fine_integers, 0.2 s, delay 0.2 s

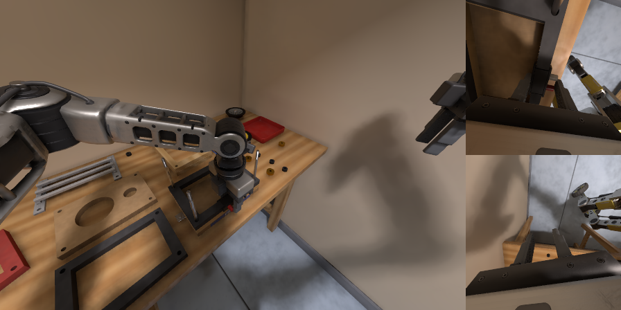R 390 -413 1115, 0 0 -100, -88 47 0, 37. L 371 6 931, 0 0 -100, -76 -65 0, 46. Base. Head 0 40. Camera 125 0 1304, 77 0 -64, 0 -100 0
38995,-41278,111473,-16123,26915,38,3653,37120,593,93132,-28500,13205,31,4631,0,0,0,-16,6996

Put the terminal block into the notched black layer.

39007,-41298,111450,-16124,26916,39,3653,37109,593,93032,-28467,13190,-93,6131,0,1,-4,-19,6996
